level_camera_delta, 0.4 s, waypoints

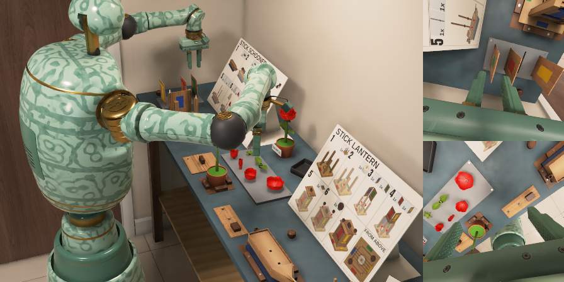R 140 909 1517, 0 100 0, -11 0 -99, 110. L -68 973 2236, 0 100 0, -93 0 -36, 27. Base. Camera 1143, 0 51 86, 100 0 0

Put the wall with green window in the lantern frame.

R500500500 L500571500501501499500 B500500500
